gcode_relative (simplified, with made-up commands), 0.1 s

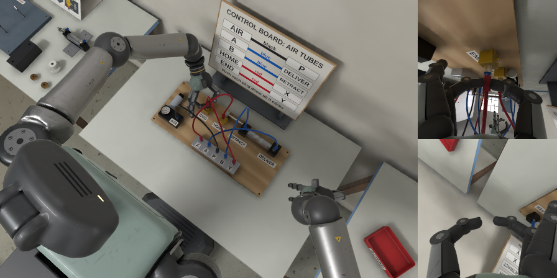R 482 -418 244, 52 -24 -82, -45 74 -50, 18, tips 0 -18 129, 23 102 130, 0 17 131, -23 101 131. L 564 105 66, -36 -56 -74, 87 -49 -5, 7, tips 0 13 127, 23 -78 145, 0 -12 129, -23 -77 145. Base. Camera 177 -206 1182, 23 19 -95, 60 -80 -1

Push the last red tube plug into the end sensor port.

T1 G91 G1 X0.4 Y-0.1 Z-0.2 A0.0 B0.0 C0.0 S18.3
T2 G91 G1 X-1.3 Y0.1 Z-2.1 A0.0 B0.0 C0.0 S0.0
